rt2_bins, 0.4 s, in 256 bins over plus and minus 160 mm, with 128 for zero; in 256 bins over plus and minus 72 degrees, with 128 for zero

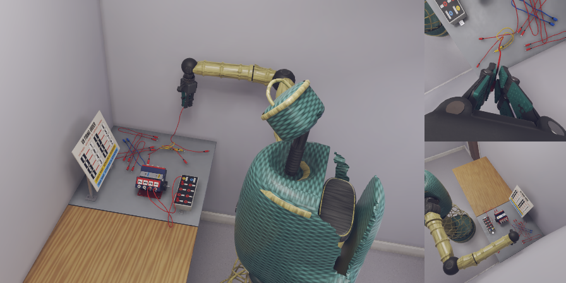R 688 -660 346, 2 1 -100, 84 -54 1, 9. Base. Camera 56 934 1534, 21 -73 -65, -94 -34 8

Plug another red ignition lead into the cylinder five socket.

0 131 126 190 127 128 183 255 128 128 128
